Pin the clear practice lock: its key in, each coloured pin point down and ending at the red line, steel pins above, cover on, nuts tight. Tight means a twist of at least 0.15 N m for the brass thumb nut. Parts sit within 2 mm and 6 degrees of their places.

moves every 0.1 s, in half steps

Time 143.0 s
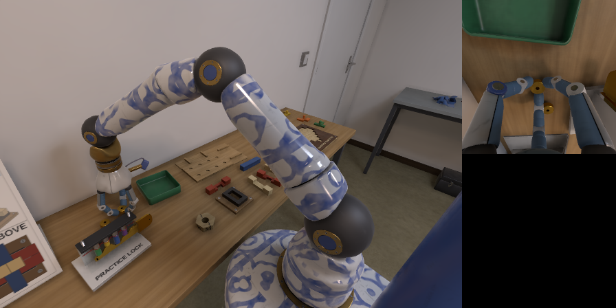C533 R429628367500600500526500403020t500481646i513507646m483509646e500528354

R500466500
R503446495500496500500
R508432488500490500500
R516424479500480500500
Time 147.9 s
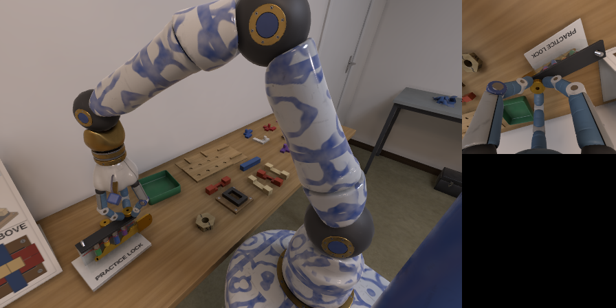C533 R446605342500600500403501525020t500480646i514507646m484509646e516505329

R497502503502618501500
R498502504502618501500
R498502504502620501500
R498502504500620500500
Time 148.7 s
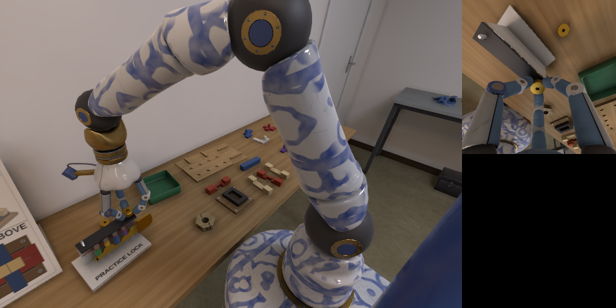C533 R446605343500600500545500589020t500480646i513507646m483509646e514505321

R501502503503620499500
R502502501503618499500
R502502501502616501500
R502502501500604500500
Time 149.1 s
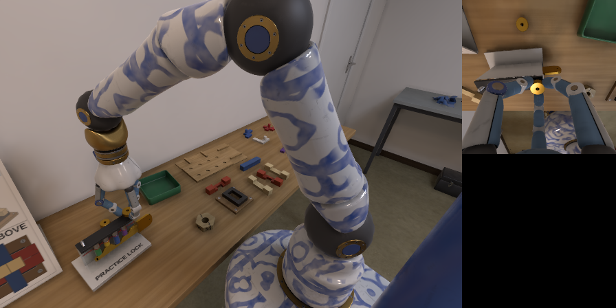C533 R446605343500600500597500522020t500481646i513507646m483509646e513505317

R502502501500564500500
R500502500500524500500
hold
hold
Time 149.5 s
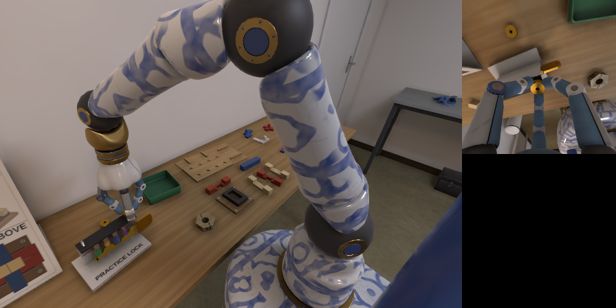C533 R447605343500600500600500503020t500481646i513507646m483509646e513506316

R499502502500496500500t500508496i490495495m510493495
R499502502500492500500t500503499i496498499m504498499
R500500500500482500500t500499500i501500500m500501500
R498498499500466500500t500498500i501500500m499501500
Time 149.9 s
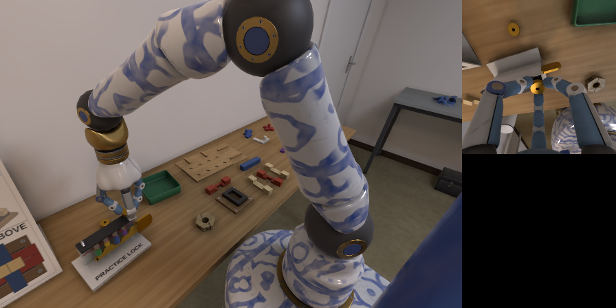C533 R446605343500600500599500514023t500479646i514509647m481510647e513506316

R498498499500440500500t500498500i502500500
R499496497500416500500t500498500i502500500m499501500
R499496497500398500500t500497500i503501499m498502499
R498496499497388501500t500498500m498501500
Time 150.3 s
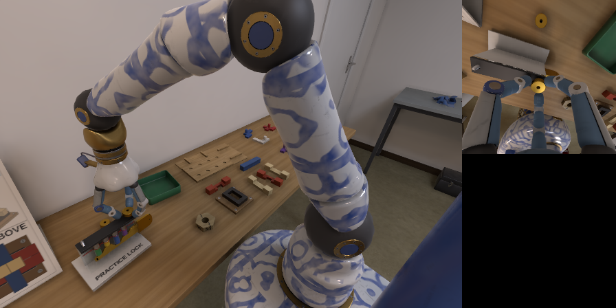C533 R446604343500600500569500573028t500477646i517510646m480511646e514505319

R498498499497384501500t500500499m499500500
R500498500498382499500t500501500i501501500
R500498500498382499500t500500501i504502500m500501500
R500500500497382501500t500499501
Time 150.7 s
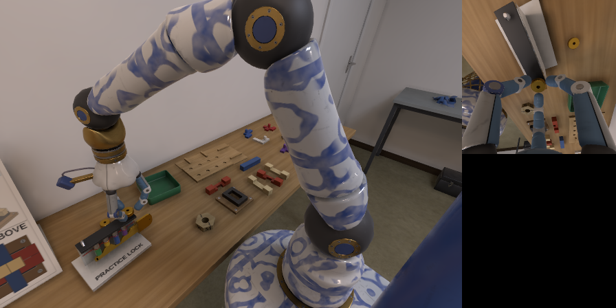C533 R446604343500600500486500599031t500477646i520511646m479512646e515505323

R500500500497382501500m499501500
R500500500499384502500t500499500
R500500500500382500500
R500500500498382499500e502500510
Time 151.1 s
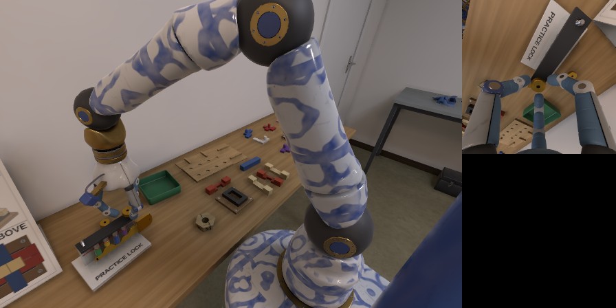C533 R446604343500600500414500550033t500476646i522512646m478512646e517505327

R500500500498384499500
R501500498497382501500
R502500501497382501500
R500500500500384500500
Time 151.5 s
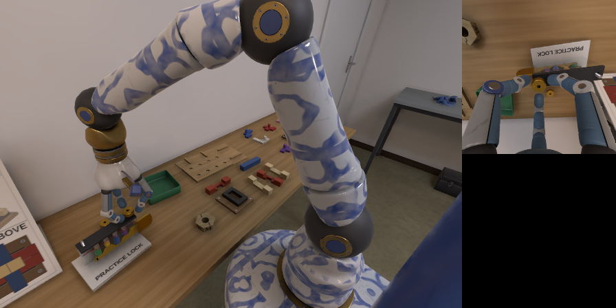C533 R446604343500600500407500464034t500475646i522512646m478512646e517505330

R500500500500384500500
R500498500498382499500
R500498500497382501500
R500500500499382502500
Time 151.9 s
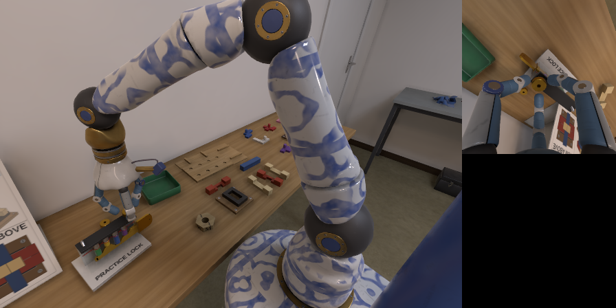C533 R446604343500600500470500404034t500475646i522512646m478512646e518505334

R502500501499384502500
R500500500498384499500
R500500500500382500500
R500502500499386502500
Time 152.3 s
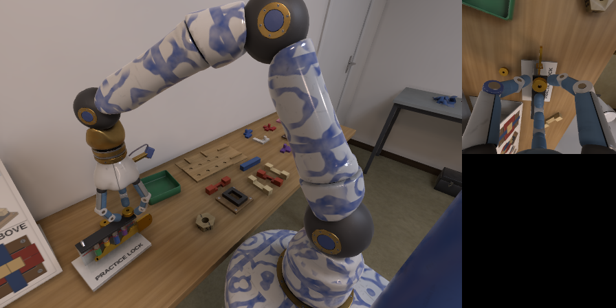C533 R446604343500600500556500417034t500475646i522512646m478512646e519506339

R500500500499408502500
R500500500500434500500
R501500498500464500500
hold
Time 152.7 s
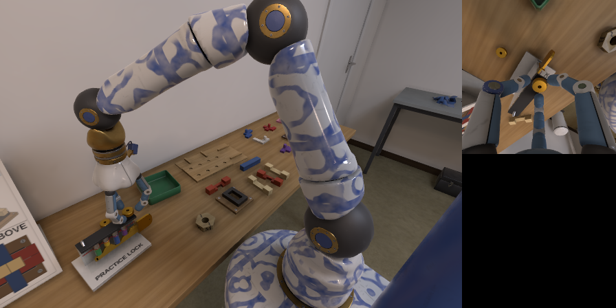C533 R446604343500600500585500447034t500475646i522512646m478512646e520507342

hold
Rt500502500i499500500m502499500
Rt500504500i497498500m504498500
R500500500500504500500t500504500
R500500500500506500500t500504500i497498500m504498500
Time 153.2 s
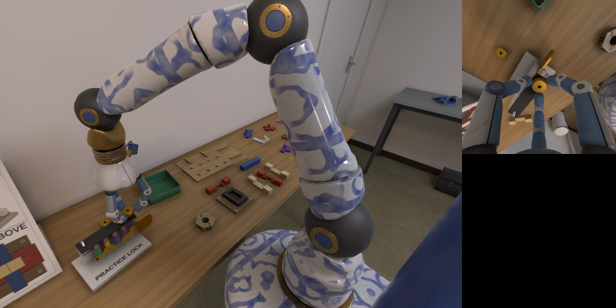C533 R446604343500600500584500446028t500479646i520511646m481511646e520507342

R500500500500510500500t500504500i497498500m504498500
R500498500500518500500t500504500i497498500m504498500
R500498500500538500500t500501500i500501500m500499500
R502500501500562500500t500504498i494498497m505496497
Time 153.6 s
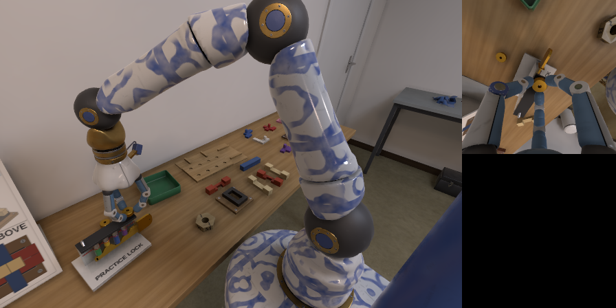C533 R446604343500600500574500432024t500481647i519510647m484510647e520507341

R500500500500588500500t500509496i488494494m511493494
R500500500501608498500t500512494i485492492m514492492
R500500500501616498500
R500500500501616498500i486494493
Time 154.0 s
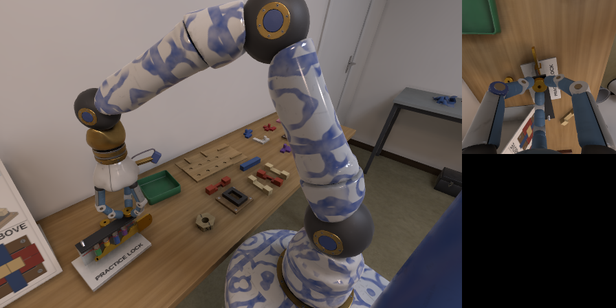C533 R446605343500600500506500400020t500483646i517508645m486510645e519506337

R500498500502618501500m511491494
R500498500502618501500
R500498500501618498500
R500498500501618498500
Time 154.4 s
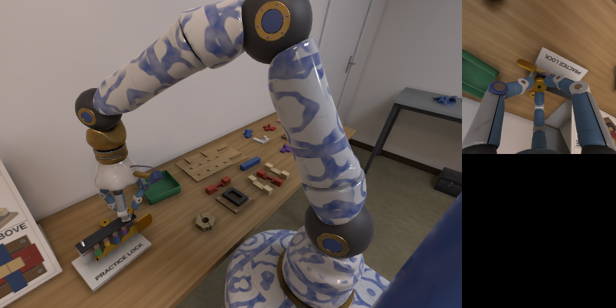C533 R446605343500600500426500433020t500482646i517509645m485509646e518505332

R500498500502618501500
R499500497502616501500
R498500499500616500500
R498498499500618500500
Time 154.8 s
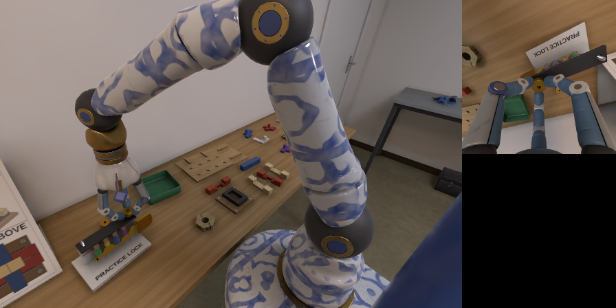C533 R446605343500600500401500516020t500482646i517508645m485508646e517505329

R498498499503618499500i487495494
R498500499503618499500
R498500499500618500500
R499498502502616501500
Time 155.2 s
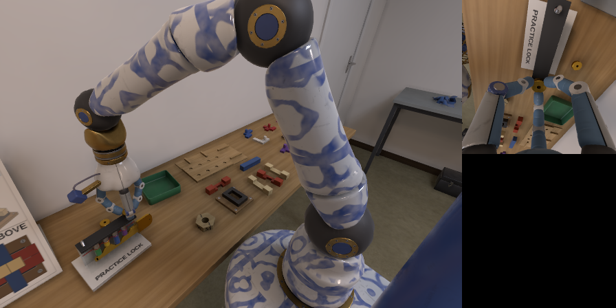C533 R446605343500600500451500587020t500482646i516509645m484508646e516505325

R497498501502616501500
R497500501502618501500
R499500502502618501500i489494495m514492493
R499498502502618501500
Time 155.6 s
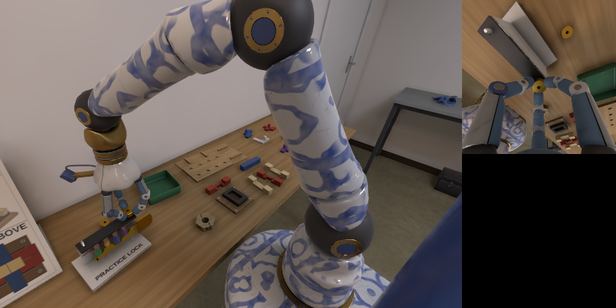C533 R446605343500600500538500593020t500482646i516509645m484508646e515505321

R499498502500618500500
R499500502501616498500e489504475
R499500502503612499500
R499498502502600501500
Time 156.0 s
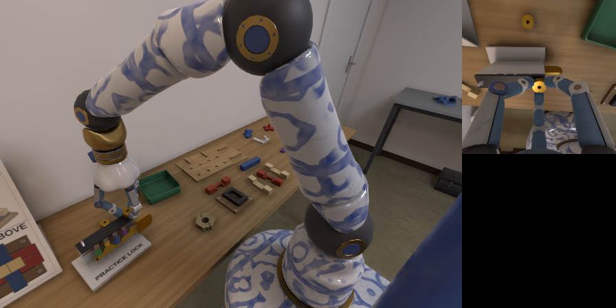C533 R446605343500600500595500530020t500483646i516509646m484509646e513505316

R499498502502560501500
R499500502501520498500
R499500502500504500500
Ri488493494m513490492
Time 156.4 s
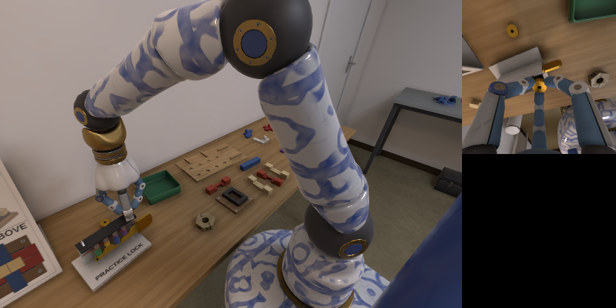C533 R446605343500600500600500503020t500483646i516509646m484510646e513506315

hold
Rt500508496i491495495m510492494
R499498502500496500500t500503499i497498499m504497499
R499498502500490500500t500499500i501500500m500501500
R501500503500478500500t500499500i501501500m499501500
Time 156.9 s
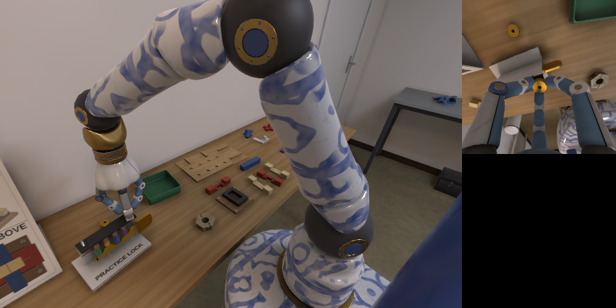C533 R446604343500600500600500506022t500482646i517510646m483510647e513506315

R501500503500464500500t500498500i501501500m499501500
R500500500500440500500t500498500i502501500m499501500
R500498500500416500500t500496500i503501500m498502499
R500498500498398499500i502501500
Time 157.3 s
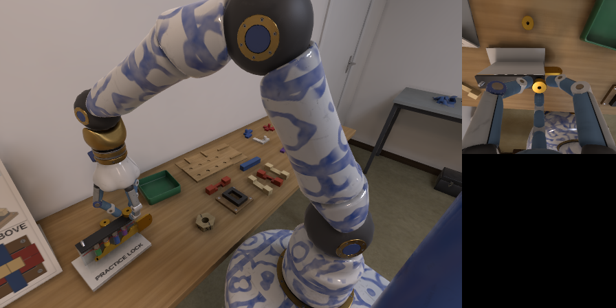C533 R446604343500600500588500548028t500479646i519511646m481512647e514505317

R500498500498388499500m498501500
R502500501497384501500t500498500i501501500
R502500501497382501500m499500500
R500500500500382500500i501501500m499500500
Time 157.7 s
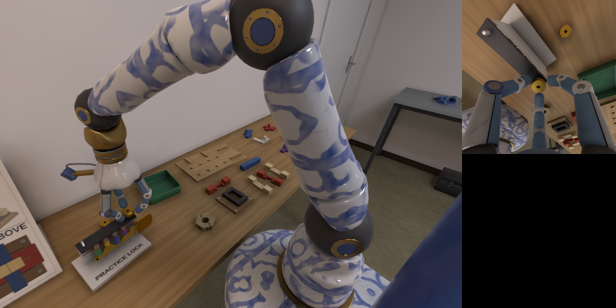C533 R446604343500600500519500598032t500476646i521512646m479513647e515505322

R500500500500382500500
R500500500497382501500
R500500500497384501500
R500500500498384499500t500499500
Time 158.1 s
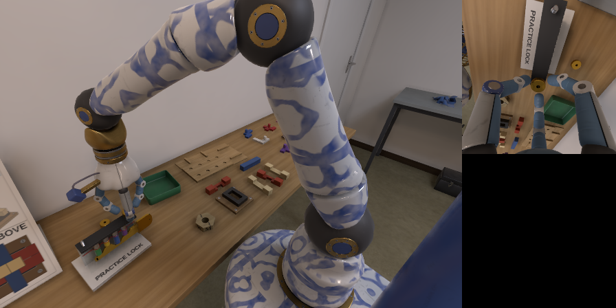C533 R446604343500600500435500576033t500476646i521513646m479512647e516505325

R500498500498382499500
R500498500500382500500
R501500498499382502500
R500500500497384501500
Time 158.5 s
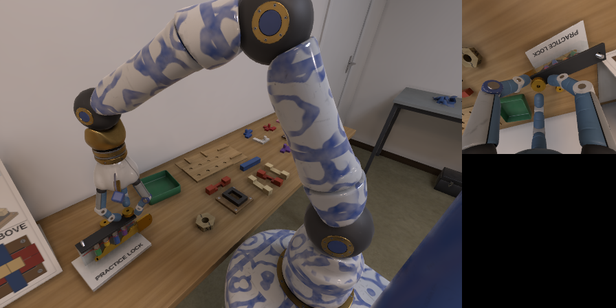C533 R446604343500600500400500497034t500475646i521513646m479512647e517505329

R499500502498384499500
R500500500498382499500
R501500498500382500500
R502500501499382502500
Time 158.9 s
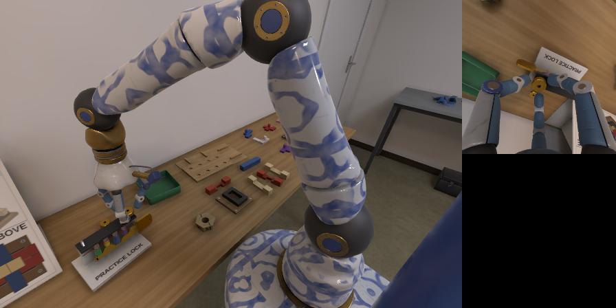C533 R446604343500600500440500420034t500475646i521513646m479512647e518505334

R500500500497384501500e503502512
R500498500498384499500
R501498498500382500500
R502500501499382502500
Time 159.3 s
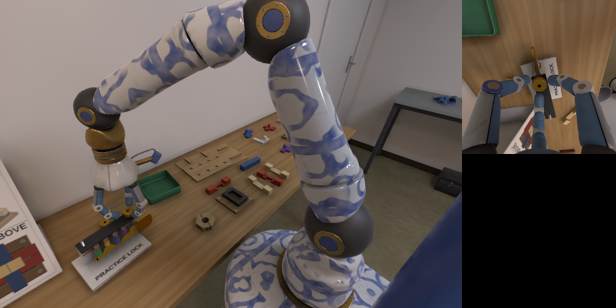C533 R446604343500600500514500401034t500475646i521513646m479512647e519506337

R500502500499386502500
R500502500500408500500
R500500500500434500500
R500500500500464500500
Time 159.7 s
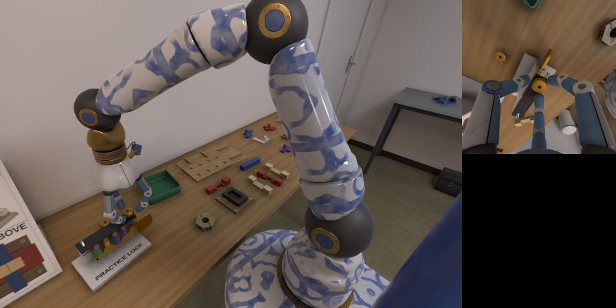C533 R446605343500600500582500443034t500475646i521513646m479512647e519507341

hold
hold
hold
Rt500504500i497498500m504497500
R500498500500502500500
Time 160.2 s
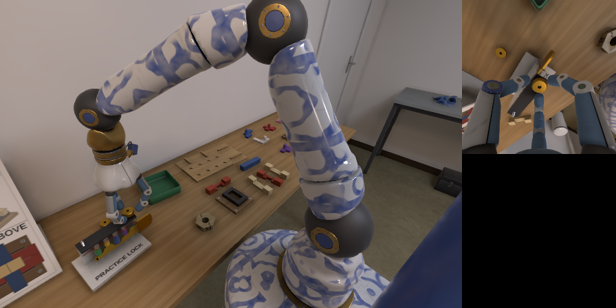C533 R446605343500600500585500447032t500476646i521512646m479512647e519507342

R500498500500504500500t500504500i497498500m504497500
R500500500500504500500t500504500i497498500m504498500
R500500500500510500500t500504500i497498500m504498500
R500500500500520500500t500504501i499499501m501500500
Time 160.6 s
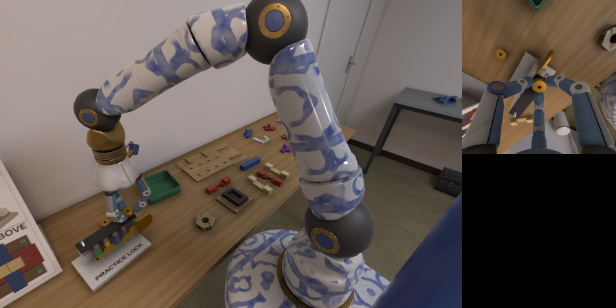C533 R446605343500600500582500443023t500481646i518510646m483510647e519507341

R500500500500540500500t500499500i499500500m502499499
R500500500500562500500t500504498i493497497m507495496
R500500500500586500500t500509495i487493493m513492493
R500500500500606500500t500512494i484492491m515490491
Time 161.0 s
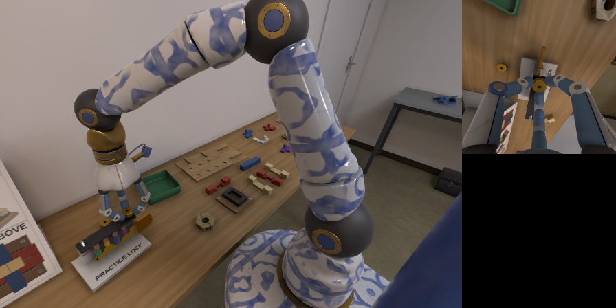C533 R446605343500600500548500412021t500482646i517509646m485509646e519506339

R500498500501616498500t500511495m514491492
R500498500503618499500i485493492
R500498500503618499500
R500498500500618500500
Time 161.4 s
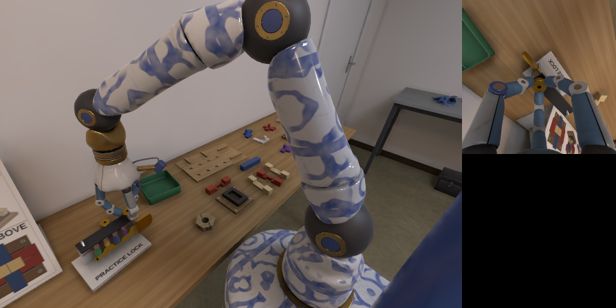C533 R446605343500600500462500407020t500482646i517509646m485509646e518505334

R500498500500618500500
R500498500503616499500
R500498500503616499500
R500498500502618501500
